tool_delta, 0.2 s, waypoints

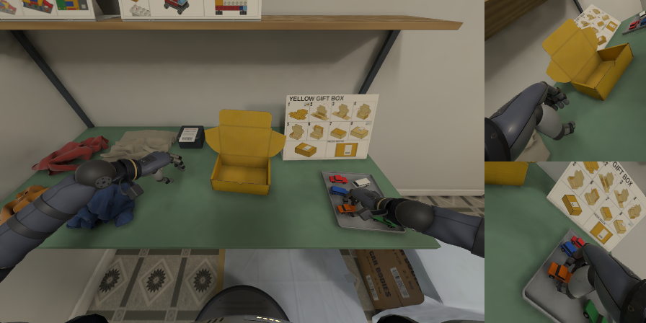R 396 555 297, -1 100 8, -5 -8 100, 13, tips 15 26 124, 15 66 125, 6 44 73, -10 40 65, -21 39 58. L -236 443 369, 19 94 27, -54 34 -77, 36, tips 15 -21 124, 21 -73 126, 4 -72 125, -12 -73 121, -28 -75 110. Base. Head 0 46. Camera 575, 0 72 70, 100 0 0

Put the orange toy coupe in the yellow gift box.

R510504460500500500487t501511498i502491498m500500497r500500495l501501496 L500499500500500500499t500500500i500501499m500500500r500500501l500500500 B500500500
